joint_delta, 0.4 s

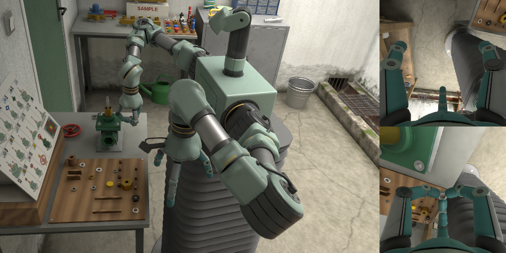R joints 104 68 -118 142 -126 91 66, 309 -291 138, 0 0 -100, -95 32 0, 12, tips 0 -14 131, 12 7 131, -12 7 131. L joints 122 68 -82 136 -104 135 -36, 278 298 366, 0 0 -100, 50 -87 0, 142, tips 0 82 147, 71 -41 147, -71 -41 147. Torso joints 403. Base. Camera 487 890 967, -29 -77 -57, -95 29 9

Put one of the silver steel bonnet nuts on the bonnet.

R553654508404519580398488t500505497i491496494m509495494 L499499499499498500499500 B500500500
